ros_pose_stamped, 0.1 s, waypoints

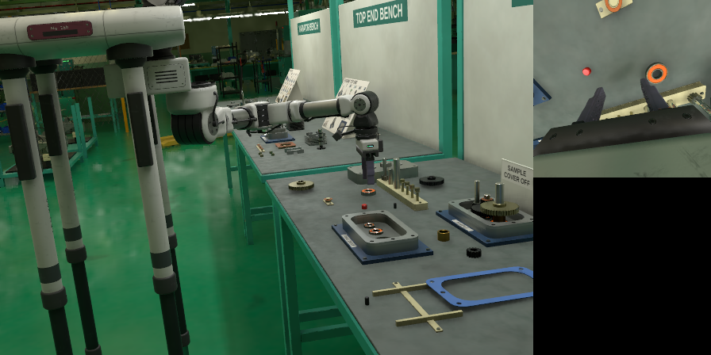R 733 74 893, 0 0 -100, 14 99 0, 63. Base. Camera 219 -1480 1309, 13 96 -23, 98 -15 -9
pose: {position: {x: 0.7332, y: 0.0739, z: 0.8931}, orientation: {x: 0.072, y: 0.997, z: -0.001, w: 0.001}}
gripper: {position: 0.0628}
base: {forward: 0.0000, left: 0.0000, turn_left: 0.000}

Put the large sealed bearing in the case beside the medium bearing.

pose: {position: {x: 0.7415, y: 0.1023, z: 0.8911}, orientation: {x: 0.049, y: 0.999, z: 0.001, w: 0.001}}
base: {forward: 0.0001, left: 0.0001, turn_left: 0.000}
